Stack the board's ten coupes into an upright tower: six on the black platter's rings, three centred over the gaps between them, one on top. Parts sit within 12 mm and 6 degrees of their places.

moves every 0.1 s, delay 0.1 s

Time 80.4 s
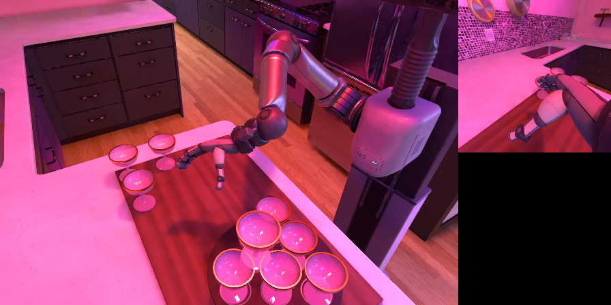C539 R477620382453567443423499563081t513481599i517597599m503598601r489598598e534578464

R447524543499512501500
R448525544498512502500
R449524543498511502500
R450525541499511502500
R455522535499509501500
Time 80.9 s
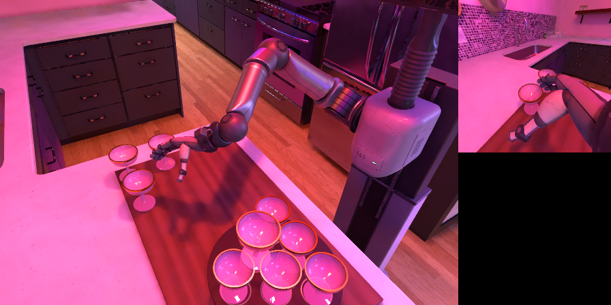C539 R457629398444565449433500574081t513481599i517597599m503598601r489599598e530584468

R463520527
R475515518
R487508510
R495503504500500501500
hold
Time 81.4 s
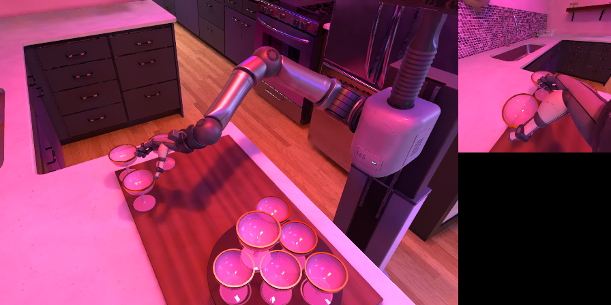C539 R442637409440564453439500579081t513481599i517597599m503598601r489599598e526590470

R501499500
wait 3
R502498499
hold
hold
R496511493
R490524488
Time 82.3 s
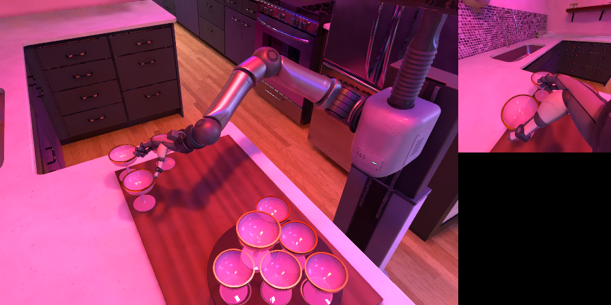C539 R442637409439564453439500579081t513481599i517597599m503598601r489599598e526590470

R487533485
R488532487
R491524491
R495516495t500504502i500496502m500496502r500495503
R498508497t500504503i500496503m500495503r500494503
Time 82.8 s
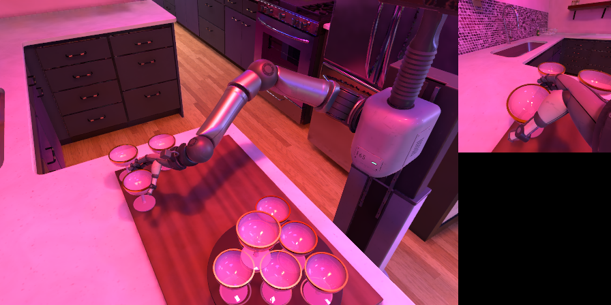C539 R437649405439564453439500579081t513481599i517597599m503597601r489598598e523596462

R500504498i500496503m500495503r500494503
R500501499t500503502i500496503m500495503r500494502
Rt500507503i500499501m500495502r500495502
Rt500503501m500495501r500496501
Rm500495500r500493501
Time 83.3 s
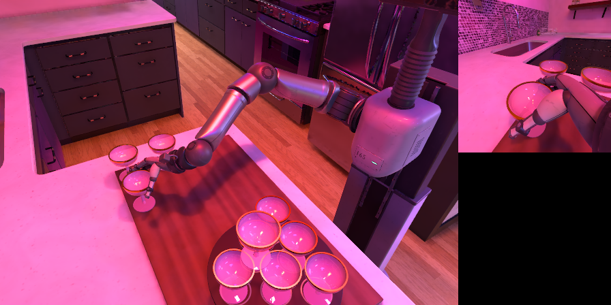C539 R437650404439564453439500579081t513485602i518596601m503590605r490589602e523598460

Rm500495500
Rm500495500r500495500
Rm500495500r500496500
Rm500495500r500496500
Ri499496501m500499500r500499500
Rt499512503i499488504m500497500
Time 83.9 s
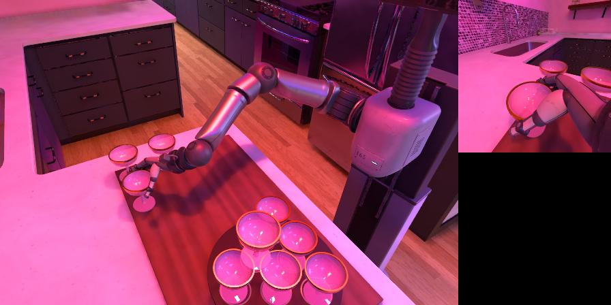C539 R437650404439564453439500579081t513486602i518595602m503582605r490580602e523598460

Rt500524504i499482505m500494500
Rt500533503i499480505m500490500
Rm500489500
Rt500531503i498477505m501483499r500495500
R502495500i498476505
R504485499
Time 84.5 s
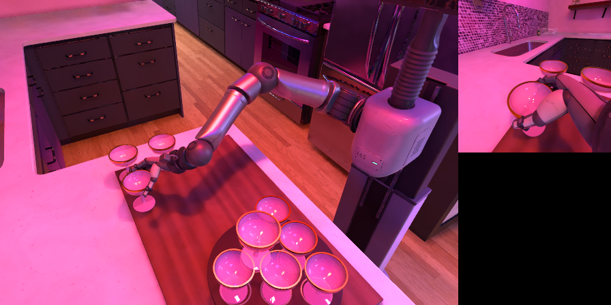C539 R437650404439564453439500579080t513495604i519592603m502583605r490580602e523598460

R514473497
R528461494500499500500
R543457490500498500500
R555460487500497500500i497478505
R561466484500497500500e514474515
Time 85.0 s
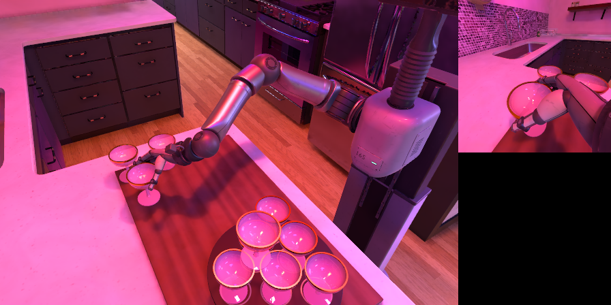C539 R443640403440564453438500579081t513492604i520590603m502582605r490576602e526591464

R565471482500496500500
R567474480500496500500m503481498r500495500
R568476478500496500500
R568477476500496500500i495480503r501495500
R567478473r501497500
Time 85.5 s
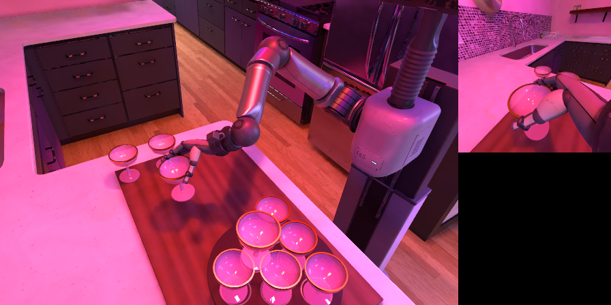C539 R471628394442564449434500575080t513494604i521589604m501583606r489575602e533579467

R566479471500497500500
R565479470501496500500
R564480468501496500500
R564480467500496500500
R563481465500496500500t499530502i495481503m504480498
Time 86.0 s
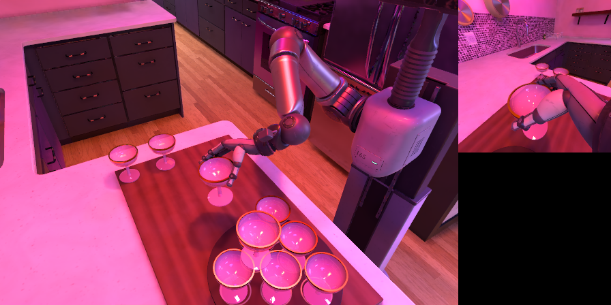C539 R497619382445564447431500572079t513494604i519588604m501584606r489575602e541571458

R562481463500496500500
R561482461500496500500
R560482460500496500500
R559483458
R557485456500496500500
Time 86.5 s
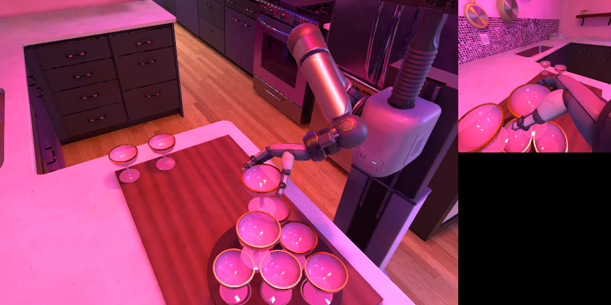C539 R522612367448564444427500568079t513494604i519588604m502584606r489576602e552567444

R554490454
R550497452500496500500
R539507457t499529502i495482503m504480498r502497500
R524516467
R510518480
